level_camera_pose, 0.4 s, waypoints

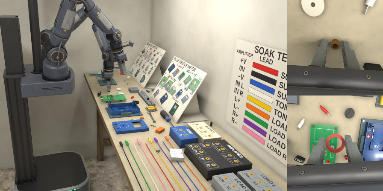R -105 453 1688, 24 96 13, 45 0 -89, 35. L -213 624 1872, 0 100 0, 0 0 -100, 27. Base. Camera 646, 1 34 94, 100 -3 0
R474613672524596513545500411035 L447656718500600500500500400027 B500500500

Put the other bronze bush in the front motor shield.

R474613672524596513545500411001 L447656718500600500500500400000
